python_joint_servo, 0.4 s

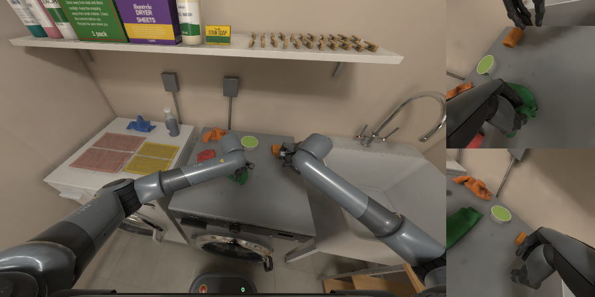R joints 12 55 -25 119 28 -71 49, 560 -273 958, 1 1 -100, 100 -8 0, 28, tips 17 24 124, 26 69 125, 6 69 125, -15 69 121. L joints 49 23 -62 96 42 -81 41, 511 -60 901, -28 17 -94, -79 51 33, 5, tips 17 -39 122, 25 -60 124, 6 -61 124, -13 -56 121. Torso joints 721. Base. Head 0 46. Camera 131 0 1477, 70 0 -72, 0 -100 0
right.servo_j([0.206, 0.959, -0.443, 2.081, 0.487, -1.242, 0.859])
right.gripper.move(0.028)
right.move_thumb(0.017, 0.024, 0.124)
right.move_index(0.026, 0.069, 0.125)
right.move_middle(0.006, 0.069, 0.125)
right.move_ring(-0.015, 0.069, 0.121)
left.servo_j([0.850, 0.394, -1.091, 1.674, 0.736, -1.414, 0.718])
left.gripper.move(0.005)
left.move_thumb(0.017, -0.039, 0.122)
left.move_index(0.025, -0.060, 0.124)
left.move_middle(0.006, -0.061, 0.124)
left.move_ring(-0.013, -0.056, 0.121)
torso.move(0.721)
base.move(0.000, 0.000, 0.000)
head.move(0.001, 0.799)

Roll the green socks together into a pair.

right.servo_j([0.206, 0.960, -0.443, 2.081, 0.488, -1.241, 0.859])
right.move_index(0.025, 0.069, 0.125)
right.move_ring(-0.015, 0.070, 0.121)
left.servo_j([0.953, 0.274, -1.073, 1.445, 0.892, -1.538, 0.678])
left.gripper.move(0.000)
left.move_thumb(0.019, -0.048, 0.118)
left.move_index(0.024, -0.053, 0.122)
left.move_middle(0.006, -0.059, 0.123)
